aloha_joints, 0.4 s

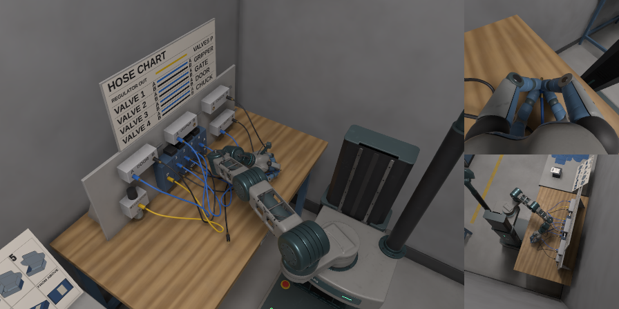R joints 27 87 79 39 79 38 170, -222 -367 48, -65 45 -61, 76 33 -56, 10, tips 0 -11 154, 7 0 153, 0 18 157, -18 0 158. Torso joints 576. Base. Camera 788 41 1146, -62 -39 -69, -54 84 1
[0.467, 1.520, 1.379, 0.677, 1.377, 0.660, 2.975, 0.06, 0.000, -0.011, 0.154, 0.007, 0.000, 0.153, 0.000, 0.018, 0.157, -0.018, 0.000, 0.158, 0.576, 0.000, 0.000, 0.000]

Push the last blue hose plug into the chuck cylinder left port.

[0.469, 1.519, 1.340, 0.690, 1.398, 0.666, 2.941, 0.00, 0.000, -0.003, 0.150, -0.006, 0.000, 0.144, 0.000, -0.007, 0.143, 0.007, 0.000, 0.143, 0.576, 0.000, 0.000, 0.000]
